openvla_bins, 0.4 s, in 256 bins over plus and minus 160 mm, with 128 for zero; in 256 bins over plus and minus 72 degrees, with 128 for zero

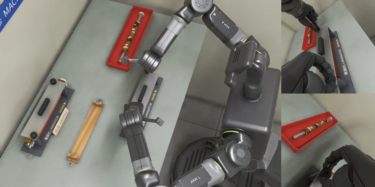R 29 -113 1637, -1 52 86, 9 -85 52, 21, tips 15 29 124, 24 65 125, 6 67 125, -10 42 57, -22 41 51. L -12 110 1501, -2 53 85, -9 85 -52, 19, tips 17 -31 124, 23 -65 125, 6 -66 125, -10 -42 56, -22 -42 51. Base. Camera 1456, 1 -52 -85

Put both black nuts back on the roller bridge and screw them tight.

129 127 128 128 170 198 14 129 135 126 128 124 127 128 125 127 128 128 127 128 129 128 126 128 127 128 171 197 13 128 126 128 128 130 128 128 130 127 128 127 127 128 127 127 128 128 128
